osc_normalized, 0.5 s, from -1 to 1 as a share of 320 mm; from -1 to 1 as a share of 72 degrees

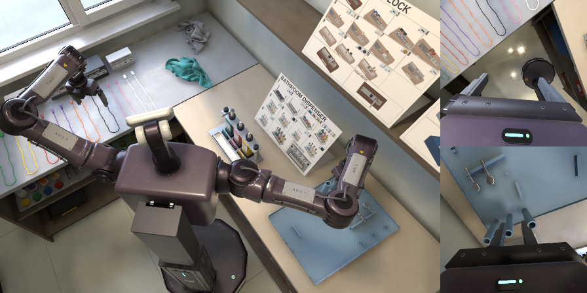R 259 -625 942, 0 1 -100, -35 94 1, 34. L 398 442 1181, 0 0 -100, 0 -100 0, 110. Base. Camera -359 -270 2190, 50 12 -86, 13 -99 -6

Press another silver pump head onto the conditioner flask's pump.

[-0.216, -0.278, -0.142, -0.006, -0.004, 0.217, 0.39, 0.001, 0.000, 0.000, 0.000, 0.000, 0.000, -1.00, 0.000, 0.000, 0.000]
